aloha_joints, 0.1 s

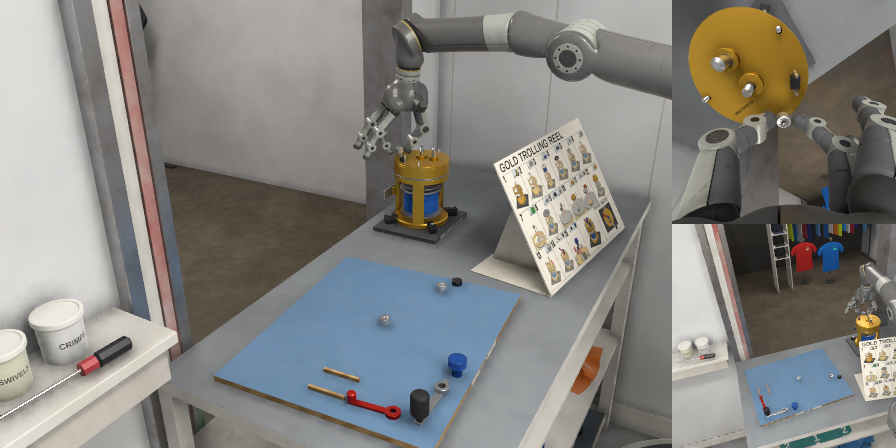R joints 4 73 -10 23 -18 91 -85, 869 -89 1007, 14 -3 -99, 64 77 6, 21, tips 0 -22 175, 30 97 175, 0 21 178, -30 102 173. Torso joints 819. Base. Camera 98 1320 1522, 52 -75 -41, -83 -56 -4
[0.069, 1.275, -0.177, 0.399, -0.314, 1.590, -1.484, 0.13, 0.000, -0.022, 0.175, 0.030, 0.097, 0.175, 0.000, 0.021, 0.178, -0.030, 0.102, 0.173, 0.819, 0.000, 0.000, 0.000]

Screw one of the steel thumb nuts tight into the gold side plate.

[0.081, 1.261, -0.133, 0.427, -0.330, 1.561, -1.755, 0.16, 0.000, -0.024, 0.176, 0.030, 0.097, 0.175, 0.000, 0.023, 0.178, -0.030, 0.102, 0.173, 0.818, 0.000, 0.000, 0.000]
